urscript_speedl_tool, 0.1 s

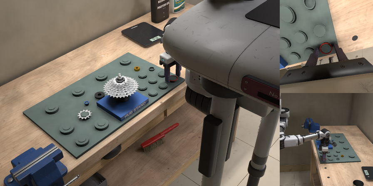R 95 807 1136, -1 100 0, 76 1 65, 52. Base. Camera 840, -3 62 79, 100 6 0

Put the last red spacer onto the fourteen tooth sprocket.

speedl(in_tool([0.000, 0.000, 0.004, 0.00, 0.00, 0.00]), a=5)
rq_move(204)
set_base([0.000, 0.000, 0.00])
